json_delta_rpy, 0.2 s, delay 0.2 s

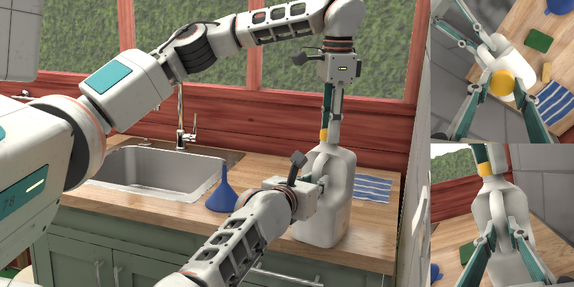R 666 394 155, 36 93 -11, 93 -36 0, 20. L 688 450 254, 0 0 -100, -24 97 0, 41. Camera 644 -565 543, -20 93 -31, 98 22 1

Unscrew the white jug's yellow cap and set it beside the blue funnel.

{"right": {"grip": 0.00}, "left": {"position": {"x": -12.8, "y": 0.8, "z": 16.0}, "rotation": {"roll": -0.1, "pitch": 0.0, "yaw": -5.5}, "grip": 0.22}}
